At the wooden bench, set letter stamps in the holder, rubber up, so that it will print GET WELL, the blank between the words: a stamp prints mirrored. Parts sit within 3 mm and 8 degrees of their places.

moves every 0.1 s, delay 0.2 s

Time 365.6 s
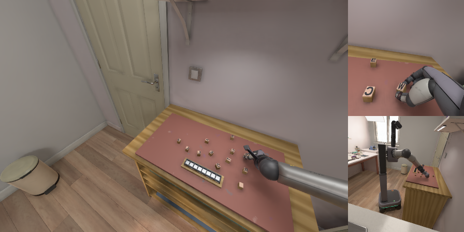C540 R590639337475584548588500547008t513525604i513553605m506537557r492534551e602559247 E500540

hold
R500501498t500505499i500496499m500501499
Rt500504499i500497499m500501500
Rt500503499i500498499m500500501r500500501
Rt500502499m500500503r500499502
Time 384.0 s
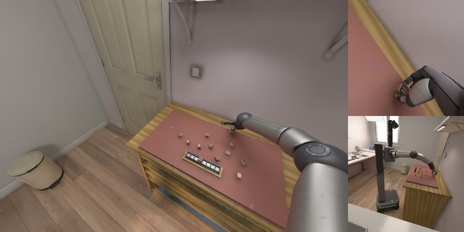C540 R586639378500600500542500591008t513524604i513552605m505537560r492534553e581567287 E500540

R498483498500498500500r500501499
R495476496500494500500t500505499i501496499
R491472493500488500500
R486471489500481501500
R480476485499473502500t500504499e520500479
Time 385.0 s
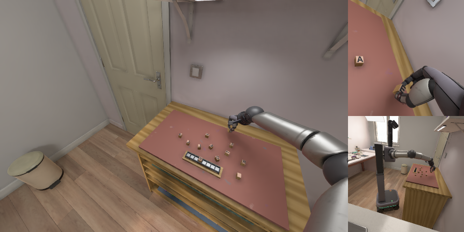C540 R575626371498600496495503600009t513523604i513552605m505537557r492535551e589564278 E500540

R458499470496442502500
R456499469495440501500e493513511
R454499468495438500500
R453499467495437499500
R453499467495438499500
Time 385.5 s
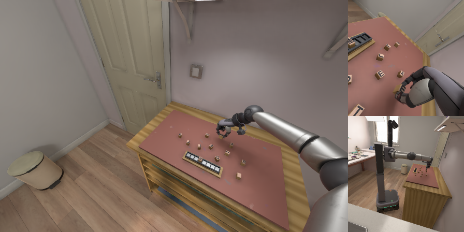C540 R559626359502599490424508565009t513523604i513552605m505537557r492535551e590569278 E500540

R454499467495439498500
R456500467496441497500
R458500468497443496500e474501522
R461500470498447496500t501504499r500500499
R464501472498451496500
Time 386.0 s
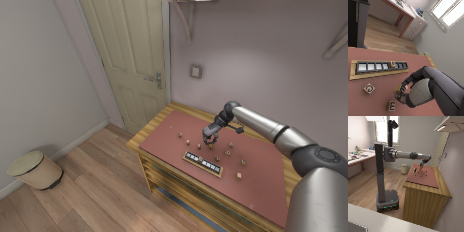C540 R540626345515598491403513482009t513523604i513552605m505537557r492535551e582570287 E500540

R468502475499457496500
R472504478499462497500
R477504482500469497500t501505499i500494498m500500499
R483504486500477498500
R489502491500486499500t501506499r500500499
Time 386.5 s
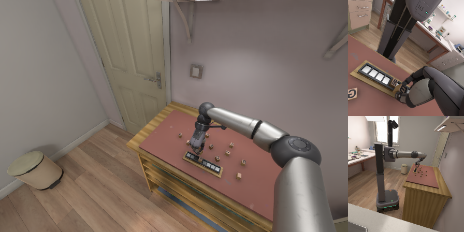C540 R527627335523597502436517425009t513523604i513552605m505537557r492535550e572569294 E500540

R494501495500493499500t501507499i501494499m500500499
R497500498500497500500m500500498r500501499
Rr500501499
Rt500505499i500495498
R499499499t500503499i500496499m500500501
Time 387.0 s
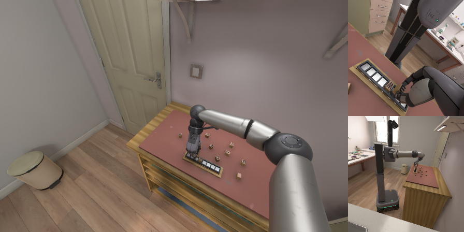C540 R523628333524597506450517415008t514524604i513552605m505537555r492535549e568568296 E500540

R499500499t500502499i500497499m500500502r500499501
R499503499500499501500m500500503r500499502
R500507499500498501500t499501500i500498500m500500503r500499503
R500510500500498501500r500499503
R500510500m500500502
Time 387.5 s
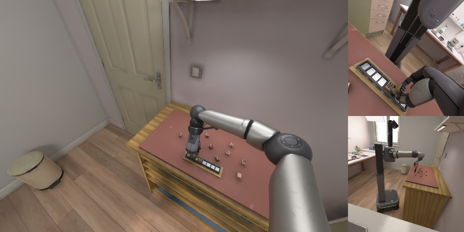C540 R523628333523597506450517415009t514523604i513552605m505537557r492535550e568568296 E500540

R499508499t500502500
R499506499r500500501
R498503498501500501500m500500501
R498502498502499503500i500499499r500500501
R500501497506498507500m500500501e515503492
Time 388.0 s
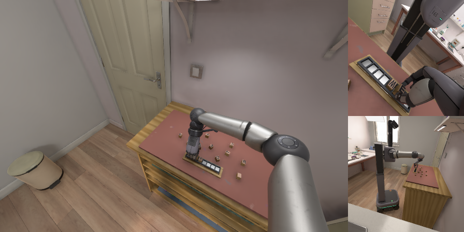C540 R523632333522597506451517414010t513522605i513553606m506537559r492534553e568570297 E500540

R502502496509497510500
R503502496510498510500
R501502496508498507500t500501500m500500501r500500501
R500501498505499503500
hold
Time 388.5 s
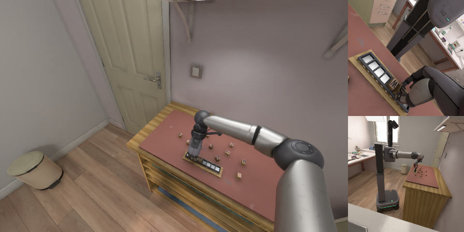C540 R524633332511598516452520415010t513522605i513553605m506537560r492534554e574571293 E500540

hold
hold
R499501498502500500500
R498502498504500500500
R499503499501500501500
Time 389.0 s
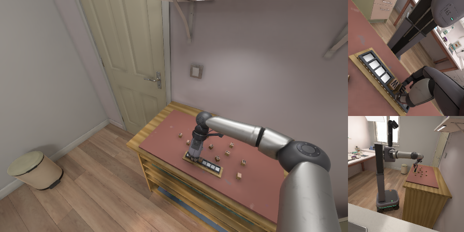C540 R524634332510598519452522415010t513522605i513553605m506537561r492534554e576571292 E500540

R499502500497500503500
R500502501492500505500
R500501502490500506500
R501501502489500507500
R501501503489500507500t500502499
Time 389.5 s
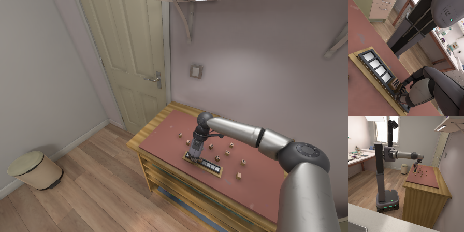C540 R524635332506598516451517415010t513522605i513552605m506537561r492534554e576572292 E500540

R500501502491500505500
hold
R499500500t500504499i500496499
Rt500508498i501492498m500500498r500500498
Rt501510498i502490497m500500497
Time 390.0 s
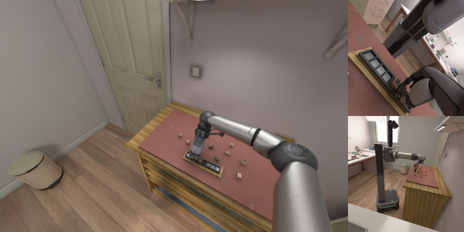C540 R524635333499600504450503413010t513522604i513553605m506537561r492534554e574575294 E500540

Rr500500498
R499500500500500500500m500500497r500500498
Rt500507498i501492498r500500498
Rt500506499i500493499m500500497r500500498
Rt500503499i500497499m500500499r500500499
Rt501500500i501500500m500500501r500500501
Rt500499500i500502500
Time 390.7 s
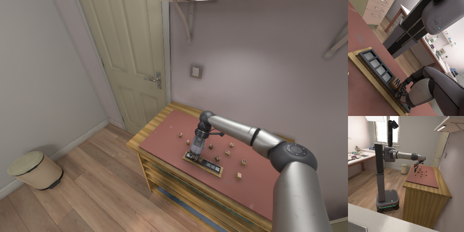C540 R524635333498600503450502413008t513523604i513552605m506537556r492534551e574575294 E500540

Rt500497500i500503500m500500502
Rt500496500i500504500
Rt500492500i500509500m500500502r500500501
R499497499t500485500i500518500r500500502
R499493499t500485500i500518500m500500503r500500503
R499488499
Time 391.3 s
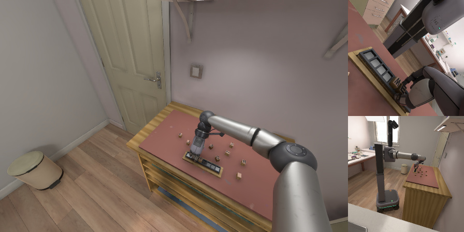C540 R524635333498600504450502413015t513519604i513557605m506537558r492534552e574575294 E500540

R499483499i500505500m499500502r500500502
R499481499
R499481499m500500501e502495498
R499486499m500500501e502497498
R499491499e501501500
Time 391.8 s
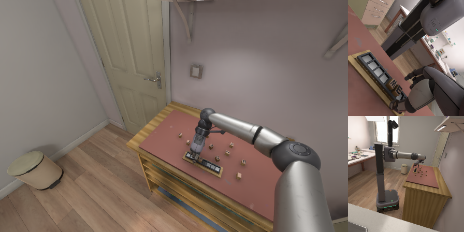C540 R524630333498600504450502413039t513504604i513575606m505537562r492534555e574573293 E500540

Ri499500500
hold
hold
hold
R510499495
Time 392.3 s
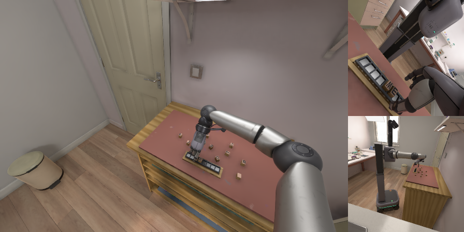C540 R524627332498600503450502413039t513504604i512575606m505537562r492534555e575573293 E500540

R522499489500499500500
R539499481499498499500
R553500475499497499500
R563502470498497499500
R568503467498496499500
R568506467498496499500
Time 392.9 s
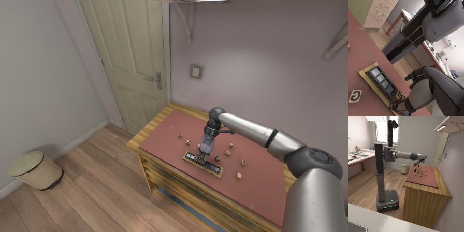C540 R535627327499600503452502412039t513504604i512575606m505537562r492534555e583572287 E500540

R564507469498497499500
R553508475499497499500e522510467
R539507481499498499500e515508475
R523504488
hold
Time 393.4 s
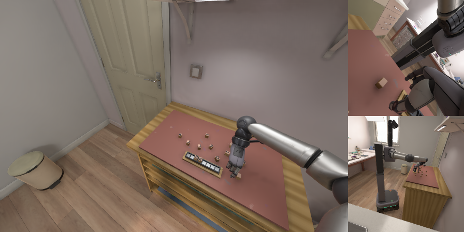C540 R563630315499600501456501410039t513504604i512575606m505537562r492534555e596574270 E500540

R503500498
hold
hold
hold
R499506500t499509500i500493500
R499512500t499512500i500489500
